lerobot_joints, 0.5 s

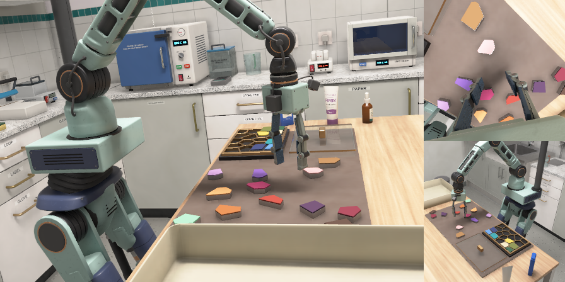R joints 8 38 7 94 -6 48 -52, 561 -20 86, 0 0 -100, 81 -58 0, 62. Torso joints 417. Base. Camera 683 -1064 447, -28 92 -27, 96 25 -12
{"j1.pos": 7.6, "j2.pos": 38.3, "j3.pos": 7.3, "j4.pos": 94.3, "j5.pos": -6.0, "j6.pos": 47.6, "j7.pos": -52.1, "grip.pos": 45, "t1.pos": 417.2, "forward.pos": 0.0, "left.pos": 0.0, "turn_left.pos": 0.0}

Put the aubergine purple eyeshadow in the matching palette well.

{"j1.pos": 18.4, "j2.pos": 46.3, "j3.pos": 7.2, "j4.pos": 80.1, "j5.pos": -6.4, "j6.pos": 53.5, "j7.pos": -65.0, "grip.pos": 45, "t1.pos": 417.1, "forward.pos": 0.0, "left.pos": 0.0, "turn_left.pos": 0.0}
